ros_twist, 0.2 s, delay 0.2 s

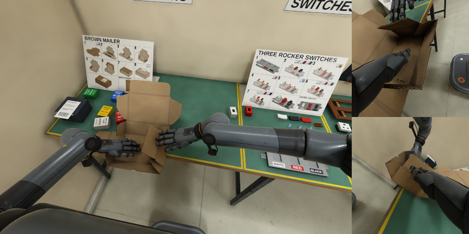R 448 51 875, -1 12 -99, -1 99 12, 28, tips 59 103 74, 33 143 96, 6 152 102, -22 144 97. L 367 318 827, -19 0 -98, -70 70 14, 29, tips 58 -103 74, 33 -143 97, 6 -154 100, -22 -143 98. Base. Head 10 52. Camera 122 11 1514, 61 11 -79, 17 -98 0

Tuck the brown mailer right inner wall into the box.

right_twist: {linear: {x: 0.001, y: -0.043, z: 0.035}, angular: {x: 0.04, y: 0.02, z: 0.00}}
right_gripper: {position: 0.028}
right_thumb: {thumb_x: 0.000, thumb_y: 0.000, thumb_z: 0.000}
right_index: {index_x: 0.000, index_y: 0.000, index_z: 0.000}
right_middle: {middle_x: 0.000, middle_y: 0.000, middle_z: 0.000}
right_ring: {ring_x: 0.000, ring_y: 0.000, ring_z: 0.000}
left_twist: {linear: {x: 0.000, y: 0.000, z: 0.000}, angular: {x: 0.00, y: 0.00, z: 0.00}}
left_gripper: {position: 0.014}
left_thumb: {thumb_x: 0.000, thumb_y: 0.000, thumb_z: 0.000}
left_index: {index_x: 0.000, index_y: 0.000, index_z: 0.000}
left_middle: {middle_x: 0.000, middle_y: 0.004, middle_z: 0.007}
left_ring: {ring_x: 0.001, ring_y: 0.007, ring_z: 0.007}
cmd_vel: {linear: {x: 0.000, y: 0.000}, angular: {z: 0.00}}
head: {pan: 0.00, tilt: 0.00}
